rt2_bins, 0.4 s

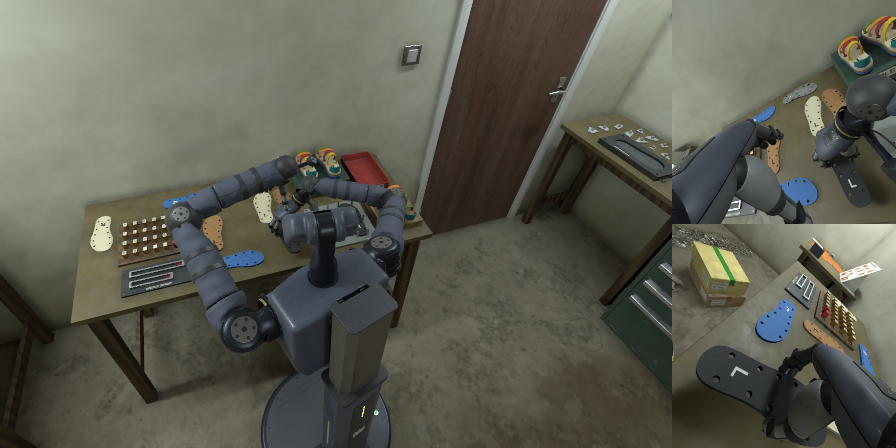R 522 -144 25, 1 1 -100, 25 97 1, 62, tips 16 8 125, 24 84 126, 6 87 125, -10 40 59, -21 40 53. L 468 -92 259, 0 0 -100, -100 0 0, 96, tips 15 12 123, 21 -106 124, 4 -106 125, -13 -107 122, -28 -104 102. Base. Camera -463 356 1143, 57 -43 -70, -57 -82 4

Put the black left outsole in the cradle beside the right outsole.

0 126 103 148 128 128 125 129 128 128 128 128 128 128 128 128 128 128 129 127 128 129 127 128 128 128 128 128 128 0 128 128 128 128 128 128 128 128 128 128 128 128 128 128 128 128 128 128
